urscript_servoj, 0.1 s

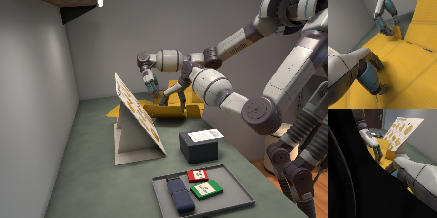R joints 72 37 -28 61 89 -102 -57, 739 -349 60, -40 11 -91, 26 97 1, 19, tips 22 38 153, 30 77 154, 6 77 154. L joints 66 17 -60 105 21 -78 38, 662 -138 23, 0 0 -100, -88 47 0, 62, tips 21 -17 153, 30 -99 154, 6 -99 155. Torso joints 441. Base. Camera 751 1185 489, -2 -95 -32, -100 5 -8
servoj([1.2626, 0.6378, -0.4822, 1.0662, 1.5501, -1.7857, -0.9952]) # right
rq_move(215) # right
set_thumb([0.022, 0.038, 0.153]) # right
set_index([0.030, 0.077, 0.154]) # right
set_middle([0.006, 0.077, 0.154]) # right
servoj([1.1567, 0.2948, -1.0511, 1.8312, 0.3694, -1.3671, 0.6640]) # left
rq_move(122) # left
set_thumb([0.021, -0.017, 0.153]) # left
set_index([0.030, -0.099, 0.154]) # left
set_middle([0.006, -0.099, 0.155]) # left
set_torso([0.441])
set_base([0.000, 0.000, 0.0000])

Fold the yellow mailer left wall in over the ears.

servoj([1.2485, 0.6289, -0.4857, 1.0432, 1.5374, -1.7672, -1.0255]) # right
rq_move(231) # right
set_thumb([0.022, 0.044, 0.151]) # right
set_index([0.030, 0.073, 0.153]) # right
set_middle([0.006, 0.075, 0.153]) # right
servoj([1.1444, 0.2954, -1.0572, 1.8217, 0.3537, -1.3507, 0.6719]) # left
rq_move(121) # left
set_thumb([0.026, -0.017, 0.154]) # left
set_middle([0.006, -0.101, 0.155]) # left
set_base([0.000, 0.000, -0.0001])
